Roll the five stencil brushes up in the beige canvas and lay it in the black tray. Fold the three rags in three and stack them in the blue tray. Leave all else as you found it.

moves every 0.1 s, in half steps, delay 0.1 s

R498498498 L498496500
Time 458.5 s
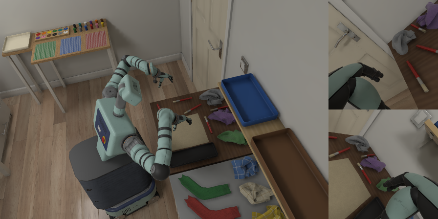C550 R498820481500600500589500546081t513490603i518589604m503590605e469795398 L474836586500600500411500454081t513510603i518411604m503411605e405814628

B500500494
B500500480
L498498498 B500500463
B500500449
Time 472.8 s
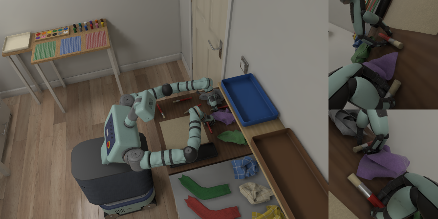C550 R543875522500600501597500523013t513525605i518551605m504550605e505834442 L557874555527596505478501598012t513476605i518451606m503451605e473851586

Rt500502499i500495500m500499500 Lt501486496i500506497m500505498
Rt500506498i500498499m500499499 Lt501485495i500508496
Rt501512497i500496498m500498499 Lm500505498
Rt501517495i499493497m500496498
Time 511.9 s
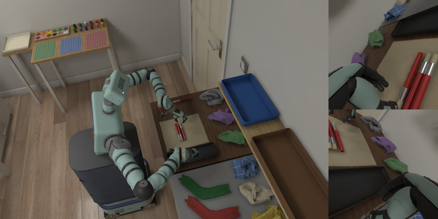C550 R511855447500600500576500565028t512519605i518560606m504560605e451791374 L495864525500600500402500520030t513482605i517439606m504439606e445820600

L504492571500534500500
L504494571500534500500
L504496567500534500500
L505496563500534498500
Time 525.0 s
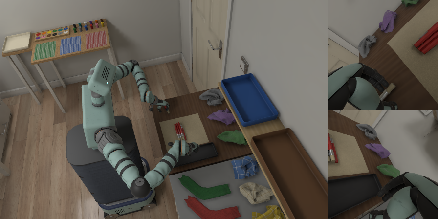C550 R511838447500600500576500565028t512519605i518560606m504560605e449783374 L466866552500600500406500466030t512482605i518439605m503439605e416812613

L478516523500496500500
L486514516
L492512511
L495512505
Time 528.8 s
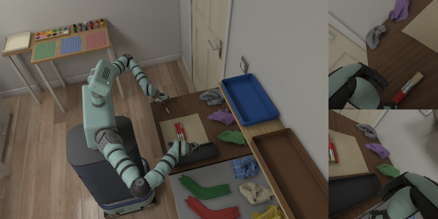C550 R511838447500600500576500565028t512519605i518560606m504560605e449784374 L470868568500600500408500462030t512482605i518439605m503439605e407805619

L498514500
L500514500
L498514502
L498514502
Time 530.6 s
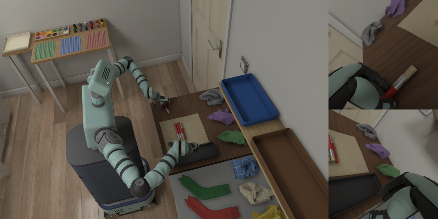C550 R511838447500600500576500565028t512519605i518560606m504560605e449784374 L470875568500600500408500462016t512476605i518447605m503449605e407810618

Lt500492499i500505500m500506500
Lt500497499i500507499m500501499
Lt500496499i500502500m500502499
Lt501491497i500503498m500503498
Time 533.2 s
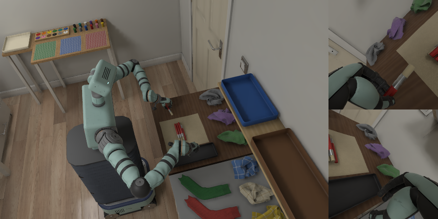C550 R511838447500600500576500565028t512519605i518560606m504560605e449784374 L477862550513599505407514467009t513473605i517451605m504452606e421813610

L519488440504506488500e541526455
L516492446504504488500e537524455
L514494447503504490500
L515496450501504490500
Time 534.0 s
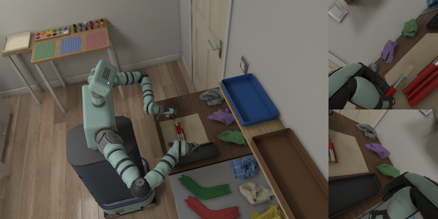C550 R511838447500600500576500565028t512519605i518560606m504560605e449784374 L486861526528596508408529474009t513473605i517451605m504452606e434823590

L513500451501504490500
L511500455503504490500
L510500459503504490500
L509502465501504492500e517498468
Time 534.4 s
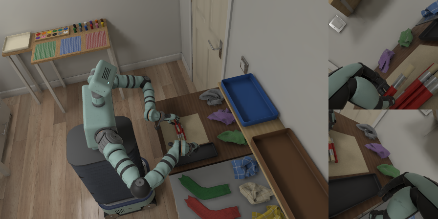C550 R511838447500600500576500565028t512519605i518560606m504560605e449784374 L489861517534594509409535477009t513473605i517451605m504452606e437826582

L508502473501504492500
L505502480501504490500
L502504486
L501506490501502496500
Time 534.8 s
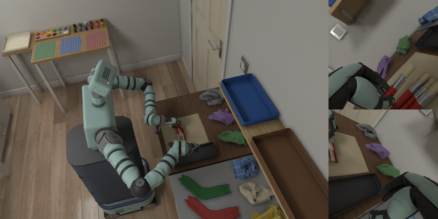C550 R511838447500600500576500565028t512519605i518560606m504560605e449784374 L491863511540591509411541480009t513473605i517451605m504452606e440826576

L501508494
L501508496500500498500
L500504500
L498500502
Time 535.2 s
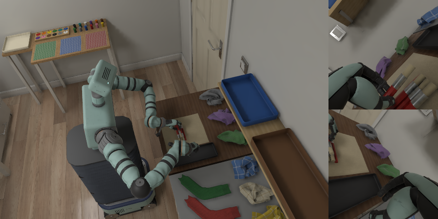C550 R511838447500600500576500565028t512519605i518560606m504560605e449784374 L492865509542590510412543480009t513473605i517451605m504452606e440827574

hold
hold
Lt500485495m500507496
hold
L498496502
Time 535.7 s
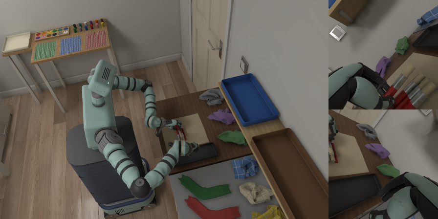C550 R511838447500600500576500565028t512519605i518560606m504560605e449784374 L492865510542590510412543480009t513473605i517451605m503452605e440827574

hold
L498496502
hold
L498496502
hold
L498500502
L498506502
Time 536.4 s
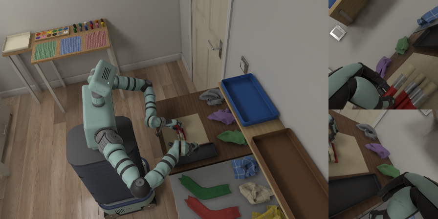C550 R511838447500600500576500565028t512519605i518560606m504560605e449784374 L492865510542590510412543480009t512473605i517451605m503452605e440827575

L498510500
L498512500
L498512502
L498512502e504496499
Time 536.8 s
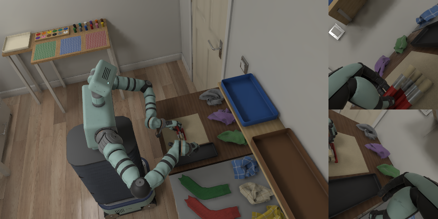C550 R511838447500600500576500565028t512519605i518560606m504560605e449784374 L492868510542590510412543480009t512473605i517451605m503452605e439828574

L498508502
hold
hold
hold
L498498502500504500500
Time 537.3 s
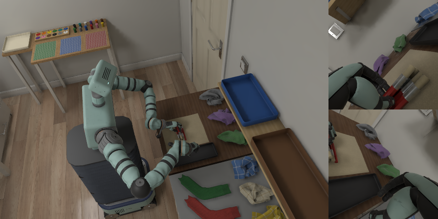C550 R511838447500600500576500565028t512519605i518560606m504560605e449784374 L492870510542590510412543480009t512473605i517451605m503452605e440828574

L498498502500508500500
L498498500500508500500
L498498500500508500500t500489496i500506498m500505498
Lt500496499i500502499m500502499
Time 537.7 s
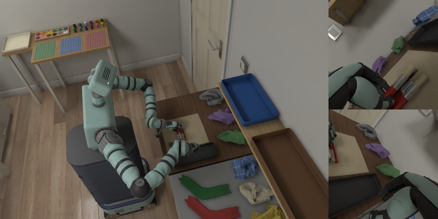C550 R511838447500600500576500565028t512519605i518560606m504560605e449784374 L492870510542590508411543485009t512473605i517451605m503452605e440825576

Lt500501500i500499500m500499500
Lt500501500i500498500
Lt500501500i500498500m500498500
Lt500502500i500498500m500498500
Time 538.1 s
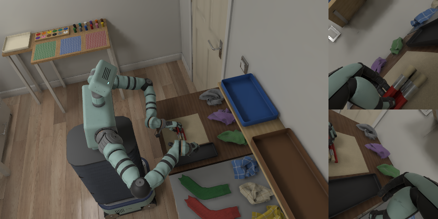C550 R511838447500600500576500565028t512519605i518560606m504560605e449784374 L492870510542590507411543486012t512475605i518449605m503450605e441825576

Lt500503500i500497500m500497500
Lt500504500
Li500499500
Lt500503500
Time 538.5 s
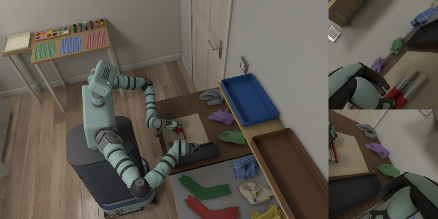C550 R511838447500600500576500565028t512519605i518560606m504560605e449784374 L492870510542590507411543486017t512476605i518446605m503447605e441825576

Lt500503500i500501500
hold
hold
hold
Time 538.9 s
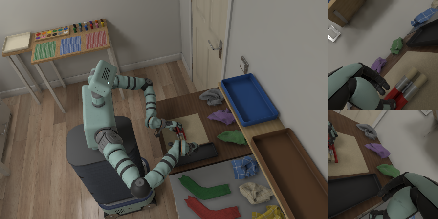C550 R511838447500600500576500565028t512519605i518560606m504560605e449784374 L492870510542590507411543486019t512478604i518447605m503447605e441825576

hold
hold
Lt500499500
hold
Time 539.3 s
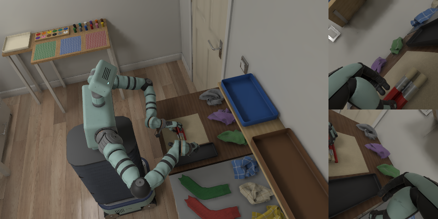C550 R511838447500600500576500565028t512519605i518560606m504560605e449784374 L492870510542591507411543486020t512480604i518447605m503447605e440825576

Rt500502500i500499500m500499500 L498494502
R493498507i500498500m500498500 L498484502t501498500
R486502512500502500500 L496476501t500498500i500499500m500498500
R484504514500504500500 L494472499500502502500
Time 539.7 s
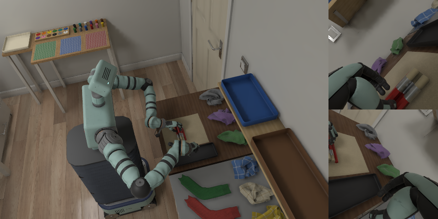C550 R510839447500600500576500565026t512520605i518559605m504559605e449784374 L492869510542590507411543486019t512478604i518447605m503447605e441825576

R484504516500504500500 L494474499t500499500e506486503
R481506517 L494480501t500499500i500499500e506490501
R479508521500502500500 L492484501498500502500t500502500i500496501m500497500e502494502
R476510523500504500500 L492488503499500504500
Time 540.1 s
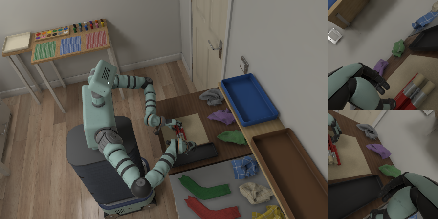C550 R507840450500600500577500564024t512521605i518558605m504558605e449785374 L491864509541591507410542487019t513477604i518446605m503445605e441823577

R476510527500506500500 L489492508499502508500i500497500
R471514530500508500500 L484494514499504508500
R469516536500508498500 L481494517499504508500
R466520540500506498500 L478494523499504510500
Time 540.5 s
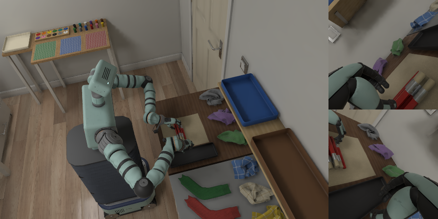C550 R501844457500600500580500559024t512521605i518558605m504558605e453790376 L488863511536593505408536488024t512479604i518443605m503443606e440822581

R466522540500506500500 L476496525499504510500
R464522539500506500500 L476496527499504508500e491484531
R464522541500506498500 L474496528499504508500e491482531
R466522540500506498500 L474496527499502510500
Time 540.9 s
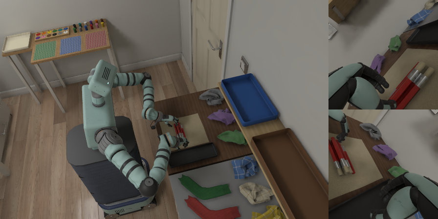C550 R494850466501600500583499555024t512521605i518558605m504558605e457798381 L483862517530595503405530491024t512479604i518442605m503442606e438819588

R467522536500508500500 L476496525499502510500
R469520532500508500500 L477496521499504510500
R472520528500506500500 L477496517501504510500
R474518525502504500500 L480498513501504508500
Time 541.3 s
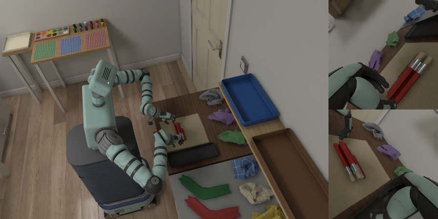C550 R488854472501600500586499551024t512521605i518558605m504558605e460805386 L478862521524597501403524493024t512479604i518442605m503442606e436817593

R477516521500504498500 L480500509499502508500
R477516519500504498500 L481500507499502508500
R477516519500504500500 L483502508501502508500
R479516519500504500500 L483504508501502508500
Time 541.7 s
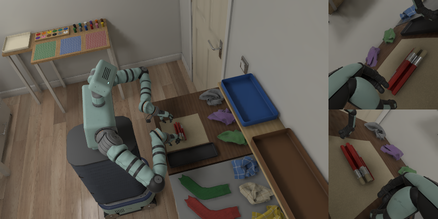C550 R483859478502600501588498548024t512521605i518558605m504558605e462813392 L474863524517599501402517495024t512479604i518442605m503442606e434815596

R479514517 L483504508499502506500
R480514515500504498500 L481506507499502508500
R482512514 L481508505501502508500
R482512514500504500500 L483508504501502508500e499492504
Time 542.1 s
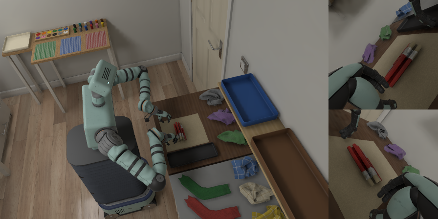C550 R479863481502600501589497545024t512521605i518558605m504558605e462818395 L470864525512599500401512496024t512479604i518442605m503442606e432815598

R484512512500504500500 L486508502499502508500
R484514510500504498500 L486508502499502506500
R487512506 L484508502499502506500
R492504503 L490504499
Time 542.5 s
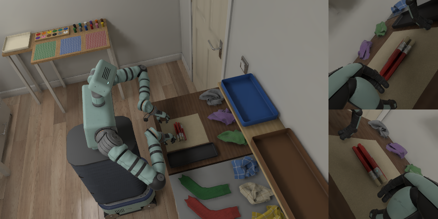C550 R476866484503600501590497543024t512521605i518558605m504558605e462823399 L467867526506600500400506498024t512479604i518442605m503442606e431815599

hold
L498498500
hold
hold
hold
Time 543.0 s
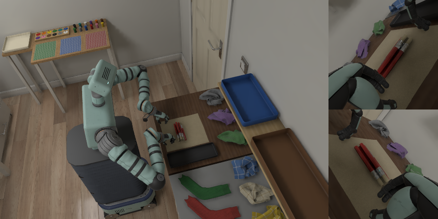C550 R475867484503600501590496543024t512521605i518558605m504558605e462824399 L466868526505600500400505499024t512479604i518442605m503442606e431815599

R498498500
hold
R500498500
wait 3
R498508500 L498506500
R498516500e498502500 L498516500
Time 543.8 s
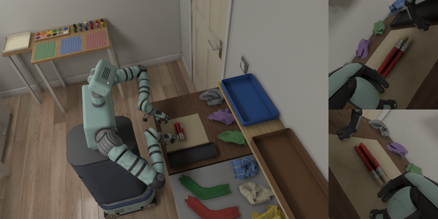C550 R475868484503600501590496543024t512521605i518558605m504558605e461824399 L466868526505600500400505499024t512479604i518442605m503442606e431815599

R498518500e498502500 L500520500
R500516500e498506500 L500518500
R498514500 L498512500
R498510500 L498510500
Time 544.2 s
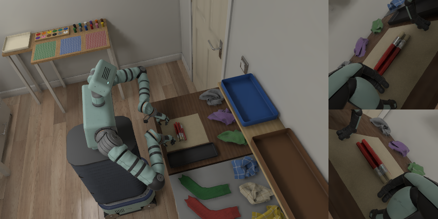C550 R476872484503600501590496543024t512521605i518558605m504558605e461826399 L466872526504600500400504499024t512479604i518442605m503442606e430818599

R498506502 L500506500
R498504502 L498504502
R498504500 L498504500
R498504500 L498504500
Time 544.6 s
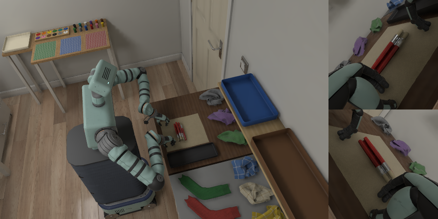C550 R476874484503600501590496543024t512521605i518558605m504558605e460826399 L466874526505600500400505499024t512479604i518442605m503442606e430819599

R498502500 L498502500
hold
L498502500
Rt501499500 Lt501501500
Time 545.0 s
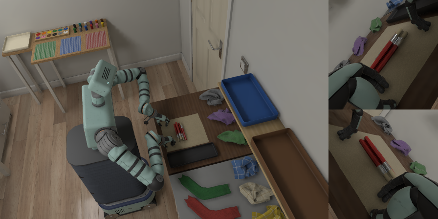C550 R475875484503600501590496543024t512521605i518558605m504558605e460827399 L466875526505600500400505499023t512478604i518442605m503442606e430819599

hold
hold
R502500500t501504500i500494500m500495500 L502502500t501496500i500504500m500506499
R504500501 L504502501
R506500503t500505500i500494500m500494500 L504502501i500504500m500505500
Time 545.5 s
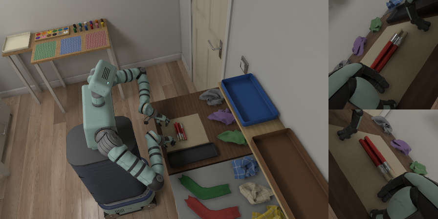C550 R476875484503600501590497543024t512521604i518557606m504557606e460827399 L466875526504600500400504499023t512479604i518443605m503444605e430819599

R506502503t500505500i500494500m500494500 L506502501t501496500i500504500m500504500
Rt500505500i500494500m500494500 Li500504500m500504500
R504502501t500506500i500494500m500494500 L504502501t500496500i500504500m500505500
Rt500507500i500493500m500494500 L504502501t500496500i500505500m500505500
